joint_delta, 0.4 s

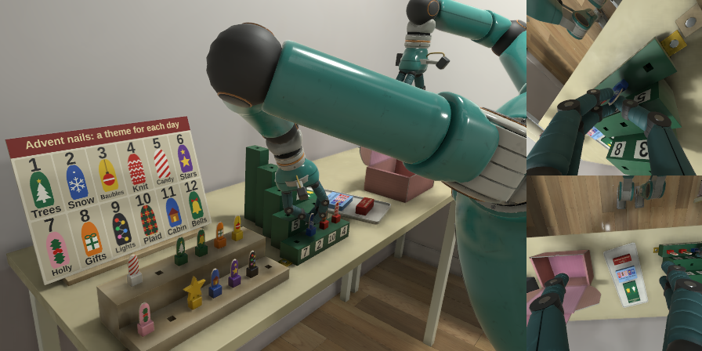R joints 146 82 -84 118 124 -98 -22, 393 -197 296, 0 0 -100, 0 100 0, 126, tips 0 -75 146, 12 74 147, -12 74 147. L joints 131 78 -112 120 -60 46 96, 429 128 84, -8 -43 -90, 68 63 -36, 0, tips 0 8 145, 12 -9 147, -12 -5 145. Torso joints 381. Base. Camera -59 794 449, 66 -68 -32, -71 -70 4

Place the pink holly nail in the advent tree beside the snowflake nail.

L512511510500513520498523t500514500i500490500m500486501
